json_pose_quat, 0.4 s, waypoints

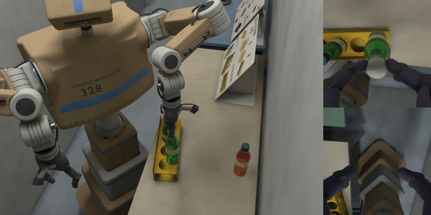R 328 -287 1094, 0 0 -100, -74 -67 0, 58, tips 0 -38 146, 0 37 147. L 332 111 1042, 0 0 -100, 77 -64 0, 21, tips 0 19 145, 0 -19 146. Base. Camera 933 -304 1916, -59 37 -72, 57 82 -5
{"right": {"position": [0.328, -0.287, 1.094], "rotation": [0.001, -0.913, 0.408, 0.000], "gripper": 0.058, "thumb": [0.000, -0.038, 0.146], "index": [0.000, 0.037, 0.147]}, "left": {"position": [0.332, 0.111, 1.042], "rotation": [0.000, -0.906, -0.423, 0.001], "gripper": 0.021, "thumb": [0.000, 0.019, 0.145], "index": [0.000, -0.019, 0.146]}, "base": [0.000, 0.000, 0.000]}

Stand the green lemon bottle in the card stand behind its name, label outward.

{"right": {"position": [0.328, -0.287, 1.095], "thumb": [0.000, -0.037, 0.146]}, "left": {"position": [0.326, 0.102, 1.041], "rotation": [0.001, -0.672, -0.740, 0.001], "gripper": 0.006, "thumb": [0.000, -0.007, 0.133], "index": [0.000, 0.019, 0.124]}}
